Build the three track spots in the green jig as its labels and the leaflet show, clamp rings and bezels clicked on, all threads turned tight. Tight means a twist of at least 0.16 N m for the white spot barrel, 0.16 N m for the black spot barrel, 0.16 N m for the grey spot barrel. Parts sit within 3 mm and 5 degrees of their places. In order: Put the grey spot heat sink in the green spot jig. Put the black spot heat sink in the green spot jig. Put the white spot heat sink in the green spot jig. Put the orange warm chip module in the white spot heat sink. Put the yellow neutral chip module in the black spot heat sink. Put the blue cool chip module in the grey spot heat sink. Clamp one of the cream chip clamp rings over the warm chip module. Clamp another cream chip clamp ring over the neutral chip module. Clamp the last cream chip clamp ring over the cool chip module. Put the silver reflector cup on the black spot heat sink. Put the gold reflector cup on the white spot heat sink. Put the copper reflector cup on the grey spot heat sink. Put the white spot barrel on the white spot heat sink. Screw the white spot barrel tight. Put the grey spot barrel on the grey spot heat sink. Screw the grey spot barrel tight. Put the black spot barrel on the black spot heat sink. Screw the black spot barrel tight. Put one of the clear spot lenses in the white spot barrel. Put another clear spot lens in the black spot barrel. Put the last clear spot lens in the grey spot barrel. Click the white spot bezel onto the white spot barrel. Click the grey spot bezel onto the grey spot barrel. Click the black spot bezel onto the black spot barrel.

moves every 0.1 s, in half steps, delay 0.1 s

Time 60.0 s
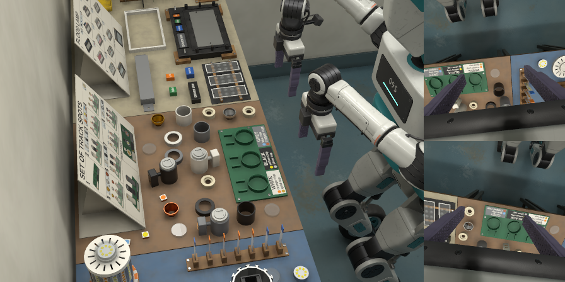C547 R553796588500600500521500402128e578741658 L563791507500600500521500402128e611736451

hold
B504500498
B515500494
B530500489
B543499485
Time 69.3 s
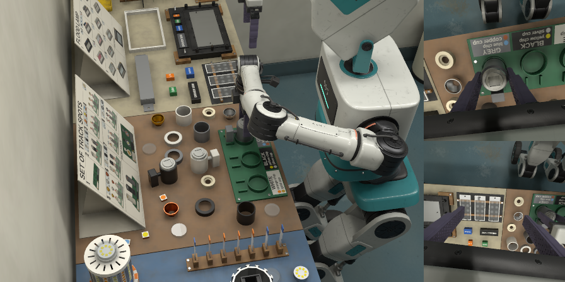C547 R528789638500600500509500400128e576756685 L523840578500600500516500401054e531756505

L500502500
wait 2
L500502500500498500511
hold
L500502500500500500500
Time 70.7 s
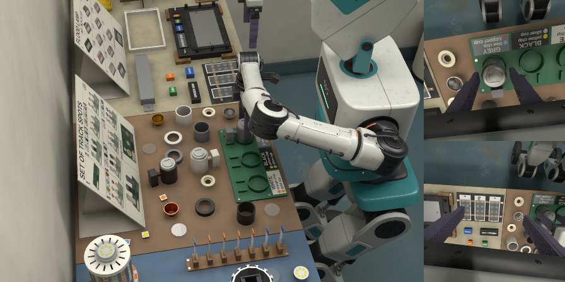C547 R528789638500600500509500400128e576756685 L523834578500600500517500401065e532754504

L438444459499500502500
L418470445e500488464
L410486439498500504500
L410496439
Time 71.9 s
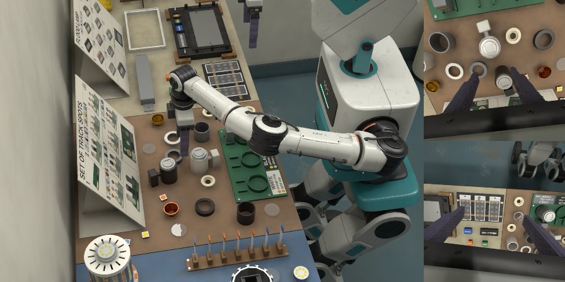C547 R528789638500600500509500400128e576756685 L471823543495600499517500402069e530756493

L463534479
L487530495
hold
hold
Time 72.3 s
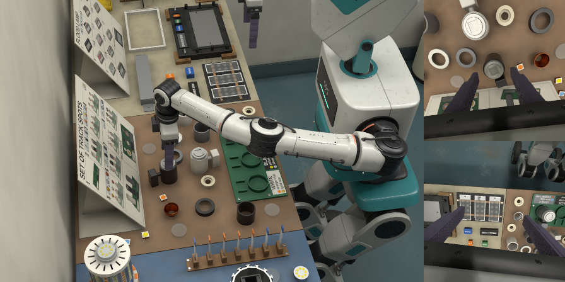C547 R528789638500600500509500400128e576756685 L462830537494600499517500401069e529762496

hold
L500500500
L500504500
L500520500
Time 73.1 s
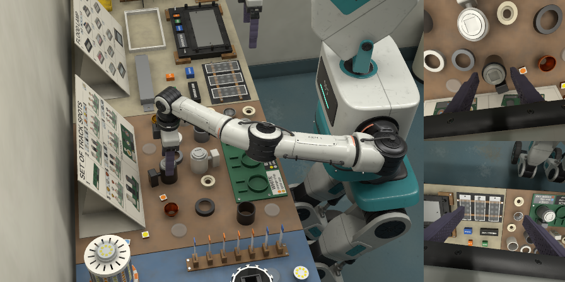C547 R528789638500600500509500400128e576756685 L462839537493600499518500402069e528766495

L500524500
L499514502
L500506500
L500502500
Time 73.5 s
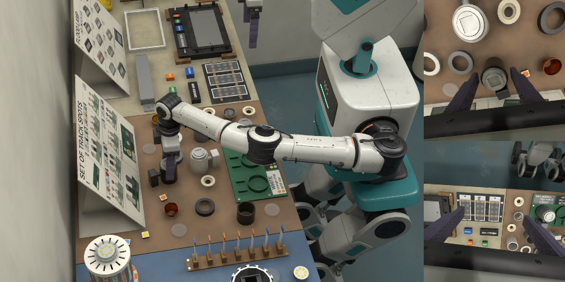C547 R528789638500600500509500400128e576756685 L462842537493600499518500402069e528768495

hold
L500500500500500500476
hold
hold
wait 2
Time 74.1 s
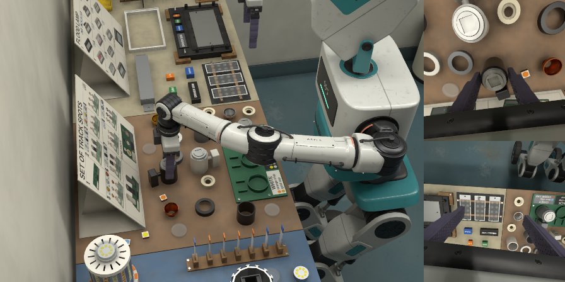C547 R528789638500600500509500400128e576756685 L462842537493600499518500402055e528768495

hold
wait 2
L500478500
L503454499
L512424504
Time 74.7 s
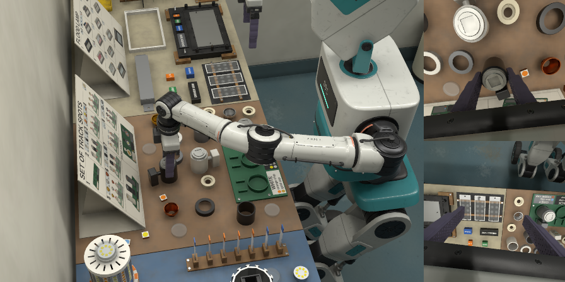C547 R528789638500600500509500400128e576756685 L462839537493600499518500402054e528767495

L525406508500502500500
L546408512498506499500
L568422517498508499500e517438457
L590448521500510500500e517444448
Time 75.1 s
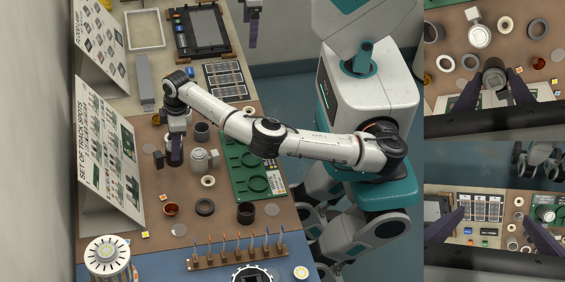C547 R528789638500600500509500400128e576756685 L470821539493600498515500401054e530757491

L603472523501512498500
L608492526502512496500
L608504526499514497500
L609512528499514497500
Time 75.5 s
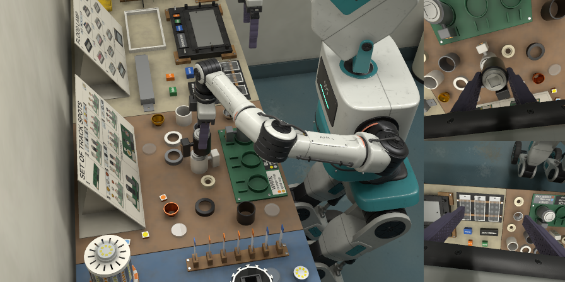C547 R528789638500600500509500400128e576756685 L491816544492600500507500400054e533747480

L609516528501514498500
L607522527501512498500e505490494
L604530526501510498500e503492504
L591548524499510497500e495504513
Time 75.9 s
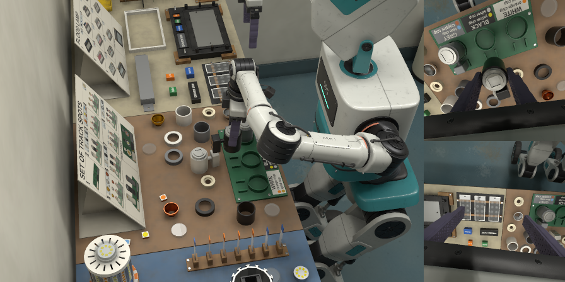C547 R528789638500600500509500400128e576756685 L514820550492600500497500400054e535745477

L573562519
L544560511501504498500
L516546504
L502526501
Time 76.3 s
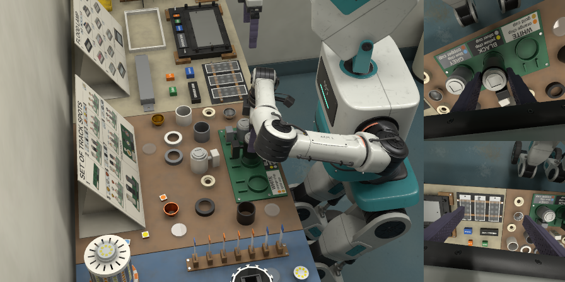C547 R528789638500600500509500400128e576756685 L527833553492600500493500400054e533748480

L500508500
hold
hold
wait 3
L497498501
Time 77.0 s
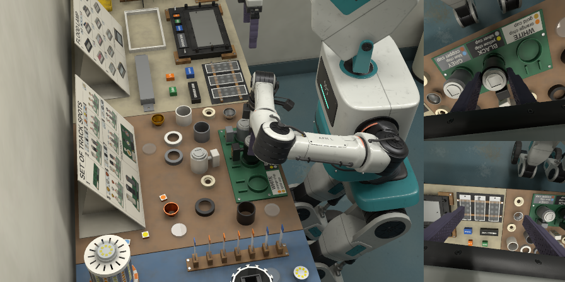C547 R528789638500600500509500400128e576756685 L528834553493600500493500400054e533749480

hold
hold
hold
L503510499
L503520499
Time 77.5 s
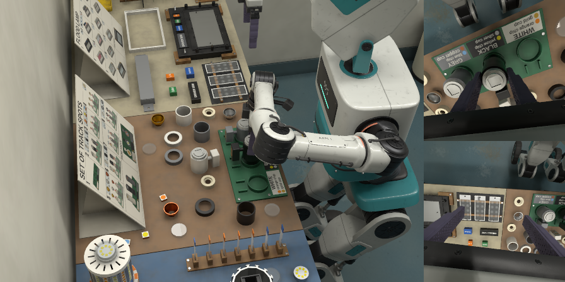C547 R528789638500600500509500400128e576756685 L527834554493600500493500400054e533749480

L500522500501500498500
L500518500
L500516500
L500512500
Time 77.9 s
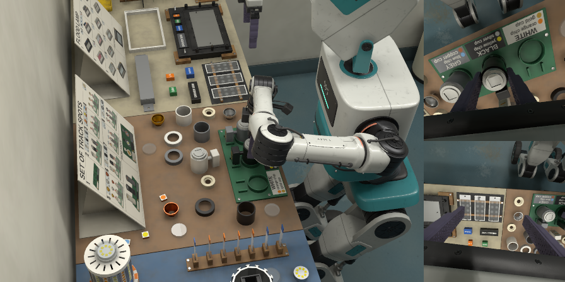C547 R528789638500600500509500400128e576756685 L527839553494600501493500400054e532752480

L500508500
L500504500
L500502500
hold
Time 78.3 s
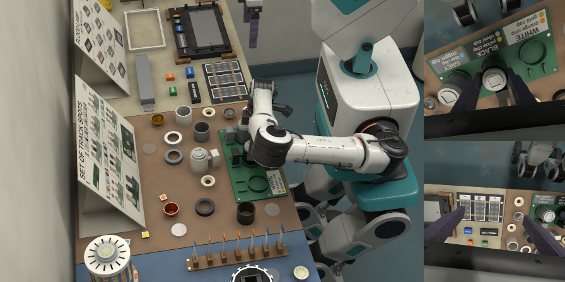C547 R528789638500600500509500400128e576756685 L527840553493600501493500400054e532752481

hold
L500502500500500500511
hold
hold
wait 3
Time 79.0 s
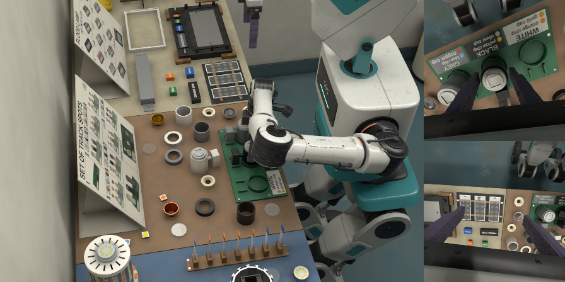C547 R528789638500600500509500400128e576756685 L527840553493600501493500400065e532753481

L500490500
L500474500
L496450500500500500504
L487430498
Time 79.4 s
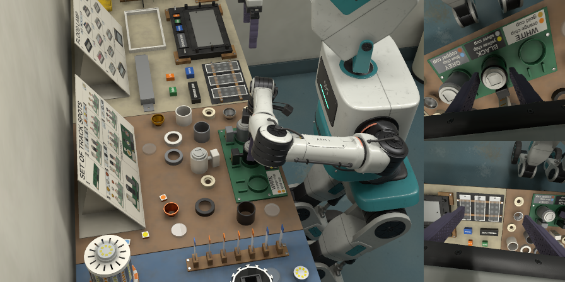C547 R528789638500600500509500400128e576756685 L527838553493600501493500400065e532751480

L464430495499498497500
L435446492500496496500e507484495
L414466488500496496500
L406480486500496496500
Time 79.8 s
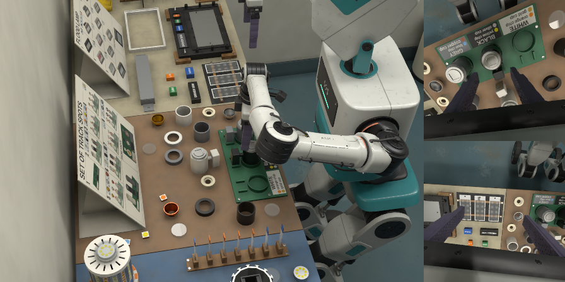C547 R528789638500600500509500400128e576756685 L519824553494600501494500400069e534746478

L403490487498494495500
L403498489497494496500
L407512489499494497500
L419528488
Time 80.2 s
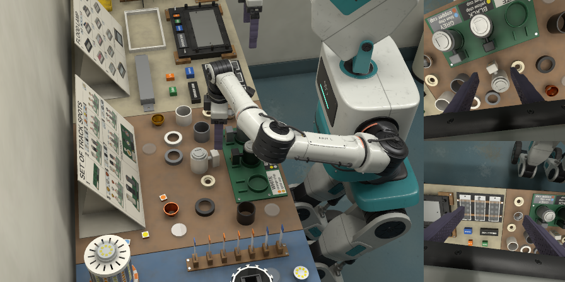C547 R528789638500600500509500400128e576756685 L499821550499600500498500400069e532750482

L442540491500498500500
L472542497
L491530500
L500514500
